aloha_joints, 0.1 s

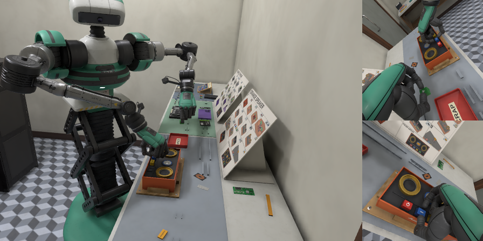R joints 93 34 -110 100 62 -40 41, 498 -10 863, -5 -1 -100, 76 65 -5, 9, tips 18 30 107, 18 63 107, 7 44 67, -10 41 59, -22 41 54. L joints 108 83 -117 131 74 -42 13, 406 210 931, 0 0 -100, -77 64 0, 3, tips 17 -34 106, 18 -59 109, 7 -45 63, -10 -43 56, -22 -42 51. Torso joints 276. Base. Camera 1156 -486 1347, -68 63 -37, 66 75 5
[1.888, 1.446, -2.044, 2.282, 1.288, -0.727, 0.219, 0.03, 0.017, -0.034, 0.106, 0.018, -0.059, 0.109, 0.007, -0.045, 0.063, -0.010, -0.043, 0.056, -0.022, -0.042, 0.051, 1.632, 0.587, -1.917, 1.750, 1.089, -0.704, 0.721, 0.09, 0.018, 0.030, 0.107, 0.018, 0.063, 0.107, 0.007, 0.044, 0.067, -0.010, 0.041, 0.059, -0.022, 0.041, 0.054, 0.276, 0.000, 0.000, 0.000]

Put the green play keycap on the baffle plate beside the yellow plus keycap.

[1.888, 1.447, -2.044, 2.282, 1.287, -0.727, 0.219, 0.00, 0.018, -0.038, 0.104, 0.019, -0.054, 0.107, 0.007, -0.044, 0.064, -0.011, -0.042, 0.056, -0.022, -0.042, 0.051, 1.646, 0.593, -1.909, 1.762, 1.106, -0.717, 0.713, 0.10, 0.018, 0.030, 0.107, 0.018, 0.063, 0.107, 0.006, 0.044, 0.073, -0.010, 0.040, 0.063, -0.021, 0.040, 0.056, 0.276, 0.000, 0.000, 0.000]
